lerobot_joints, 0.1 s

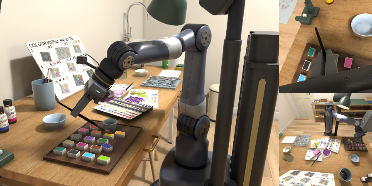R joints -59 8 82 -23 54 36, 370 386 109, 57 34 -75, 51 -86 0, 7. Torso joints 128. Base. Camera -57 970 402, 33 -89 -32, -94 -35 -1
{"j1.pos": -59.3, "j2.pos": 8.4, "j3.pos": 81.6, "j4.pos": -22.6, "j5.pos": 54.4, "j6.pos": 35.6, "grip.pos": 6, "t1.pos": 128.0, "forward.pos": 0.0, "left.pos": 0.0, "turn_left.pos": 0.0}

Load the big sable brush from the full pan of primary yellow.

{"j1.pos": -58.6, "j2.pos": 8.2, "j3.pos": 82.0, "j4.pos": -22.3, "j5.pos": 53.9, "j6.pos": 35.1, "grip.pos": 0, "t1.pos": 127.9, "forward.pos": 0.0, "left.pos": 0.1, "turn_left.pos": 0.0}
